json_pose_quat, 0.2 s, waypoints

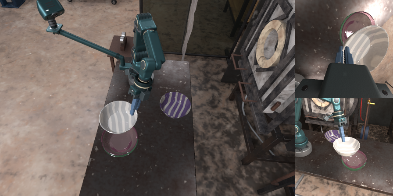R 321 6 803, 27 -23 -94, 62 -70 35, 3. Camera 742 97 1480, -59 -5 -80, -9 100 1
{"arm": {"position": [0.321, 0.006, 0.803], "rotation": [0.158, 0.918, 0.353, 0.085], "gripper": 0.003}}

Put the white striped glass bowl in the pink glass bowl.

{"arm": {"position": [0.360, 0.004, 0.787], "rotation": [0.158, 0.879, 0.440, 0.097], "gripper": 0.000}}
